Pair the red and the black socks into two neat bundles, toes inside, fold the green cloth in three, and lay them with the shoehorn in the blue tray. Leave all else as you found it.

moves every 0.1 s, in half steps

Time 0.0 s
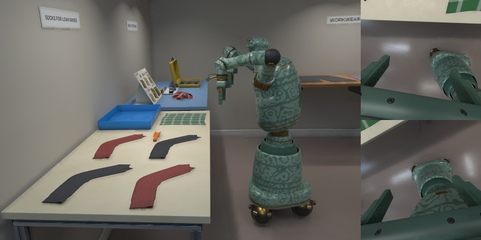C516 R584593779499600500528500596110e594538851 L558603695500600500529500596110e618536655

hold
B501502500
B502506501
L499500498 B504512502
R501500497 B506518503
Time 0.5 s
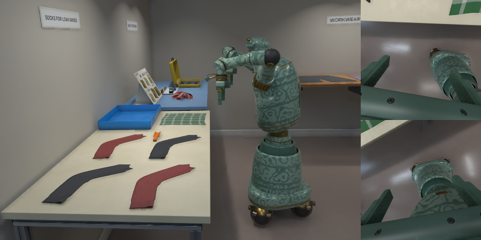C516 R582593776499600500528500596110e592538848 L556603691500600500529500596110e617536652

B508524504
B509531505
B511536506
L501500497 B513541507
B515546507
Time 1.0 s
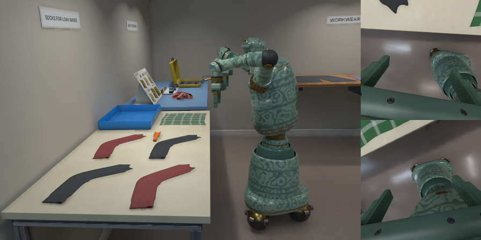C516 R571593758499600500525500597110e580538832 L547603672500600500527500596110e609536636

B517551508
B518556509
B518559509
B519562510
B520565510
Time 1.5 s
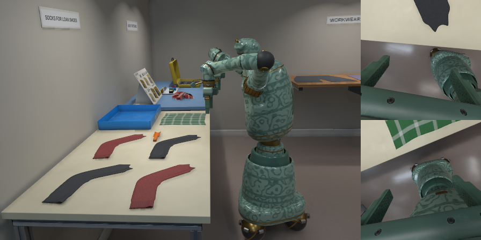C516 R553593727499600500522500598110e561538802 L533603640500600500523500597110e596536608

B521567511
B522568511
B522570511
B522571511
B522570511
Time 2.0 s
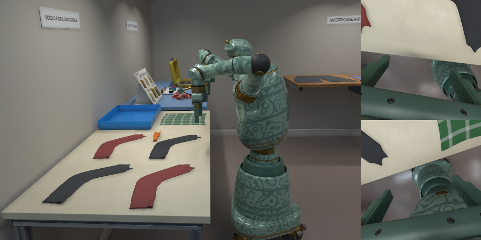C516 R533593688499600500518500598110e538538764 L517603602500600500519500598110e581536572

B522569511
B522568511
B521566511
B520565510
B519562510
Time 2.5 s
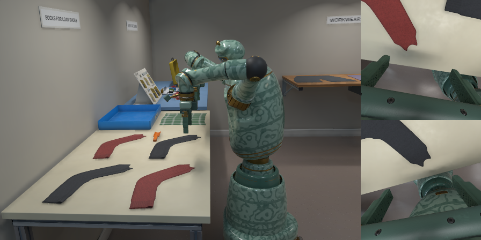C516 R516593651499600500514500599110e518538727 L503603564500600500515500599110e569536536

B519559510
B517554509
B516550508
B515545507
B513541506
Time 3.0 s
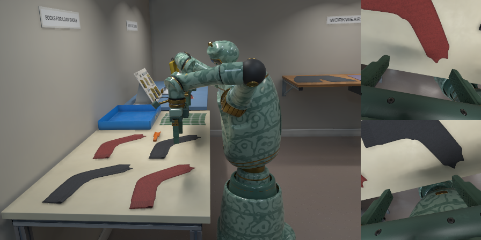C516 R505593625499600500511500599110e502538697 L494603537500600500512500599110e559536508

B511535505
B509529505
R502498504 B507524504
B506518503
B504511502
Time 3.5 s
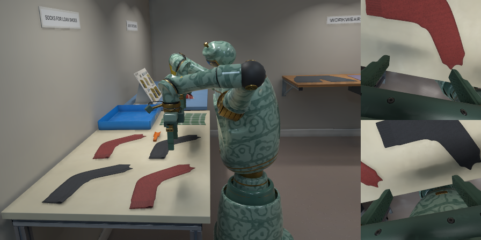C516 R498593608499600500509500600110e495538681 L489603520500600500511499599110e555536493

B502505501
hold
hold
hold
R487506514500506500496 L481504517501498502496
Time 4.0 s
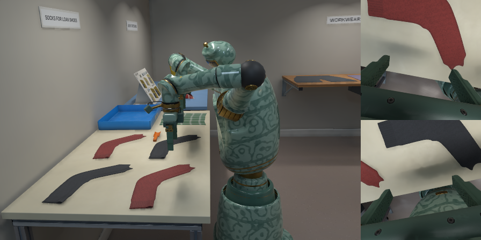C516 R498593608499600500510500600108e494538680 L488603520500600500510500599110e555536492

R473514529500512500491 L459510537500498504491
R461522540500516500500 L442514553500498506500
R454524545500520500494 L433516558499496509494
R449526550500522500500 L429518563500496511500
R446528553500522500494 L424518567502496510494
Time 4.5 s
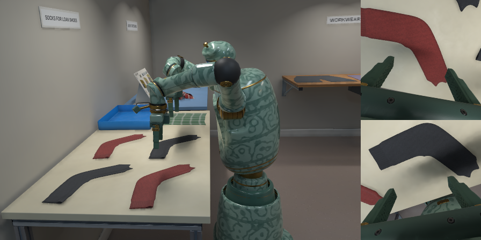C516 R487598618500600500525500597095e493543690 L474607533495600500507501600095e536533495

R445528554500522500500 L422518568502496510500
R443528556500524500494 L423518569501496513494
R443528556500524500500 L423518569501496513500e419492549
R445528554501524502495 L423518569502496510494e418518537
R445530554501524502500 L423518569502498510500e417534530
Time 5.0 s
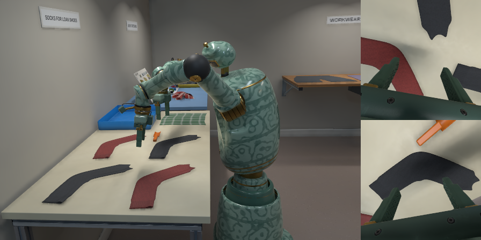C516 R471607635500600500548500588078e494548702 L452613553487599500503501600077e512530509

R445530554501524502493 L423520569503498512494e422542531
R445528556500524500500 L425518569501496513500e427544533
R443528556500522500495 L425518569500496511494e427552537
R443528555501522502500 L423518569500496511500e430552545
R446530553500524500494 L427518568501496513494e437554546
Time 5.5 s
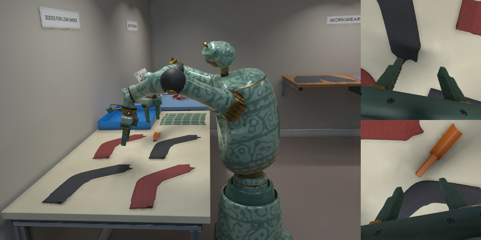C516 R457615649500600500564500577066e494554710 L433617570479598499500501600065e492542520

R453526548500522500500 L432516561502496510500e448548546
R457522542501518502500e500508506 L439514556501498508500e451564538
R461518536501516502495e498514505 L450512556501500508495e452606525
R468514531501514502500 L465512536500498506500e463624509
R474514526500510500500 L481506512e483582501
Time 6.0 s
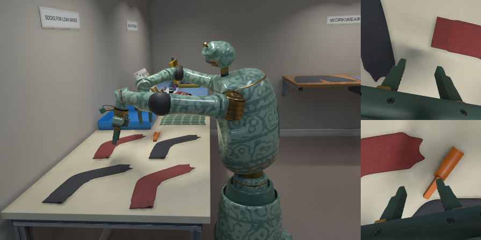C516 R445621660500600500576500565055e494559713 L419621584474596499497500600054e479565529

R477510523500510500500
R487504514
L502500499
R501500502
hold
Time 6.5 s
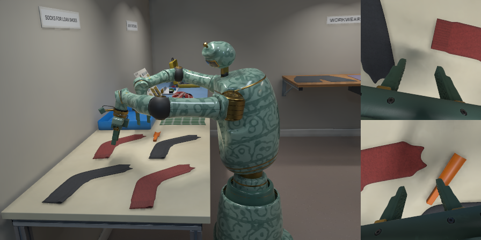C516 R442623664500600500579500561055e494560713 L418621584473596499496500600054e478568529

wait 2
R502498499 L502496499
hold
R504496498
hold
R502498499
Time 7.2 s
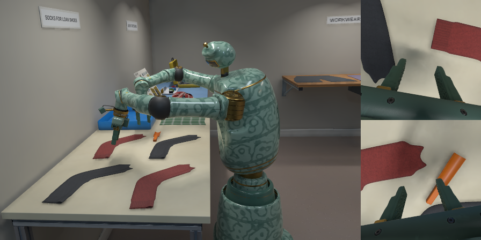C516 R442622664500600500579500561055e494560713 L418621584472596499496500600054e478568529

R500500500
hold
L502496499
L502494495501498502500
L503490486e508486488
R502498499 L503486481503496503500e511476485
L503482477503494503500e514472481
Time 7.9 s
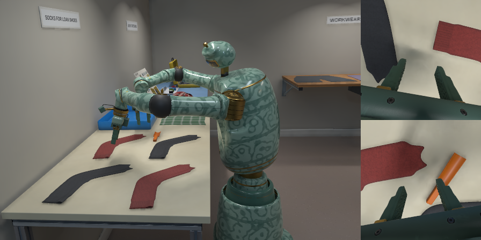C516 R442622663500600500579500561055e494560713 L418620582471596499495499600054e480565526

L503480471505494502500e517470478
L505478465505492502500e524466470
L508476458508490503500e529462466
L511474454510488504500e535456464
Re500500500 L513472449512486503500e540456461
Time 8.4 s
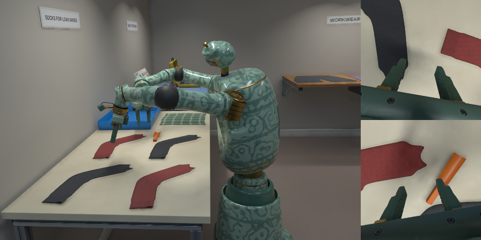C516 R442622663500600500579500561055e494560713 L419614572468595503487492599054e487556518

L516472445516484502500e548458458
L520474444520482502500e551462457
L523474442523480503500e559466454
L528476443528478504500e566472451
L531478446534474503500e572478450
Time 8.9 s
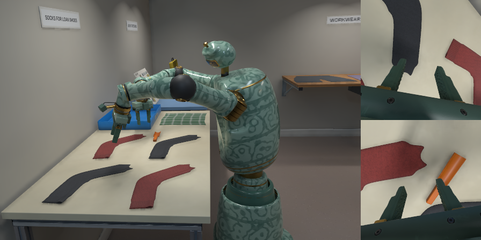C516 R442622663500600500579500561055e494560713 L425607557464592516470472591054e502546505

L534480451539472505500e578488448
L536482461544474506500e577500450
L536484472548474506500e576510453
L533486482552472506500e575520456
L530486489559472506500e571534457
